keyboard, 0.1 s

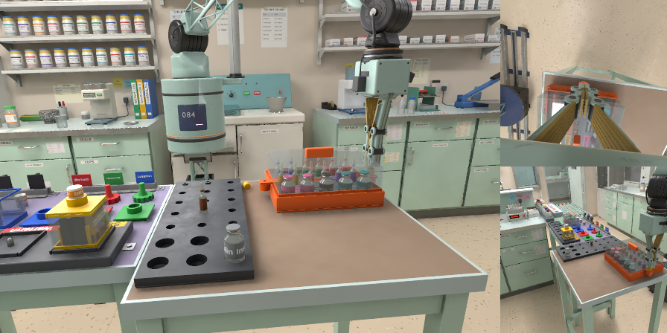R 308 219 773, -1 100 0, 8 0 -100, 0. Base. Camera 306, -1 29 96, 100 3 0

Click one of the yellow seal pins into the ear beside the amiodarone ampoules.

> a15 r18 w2 z40
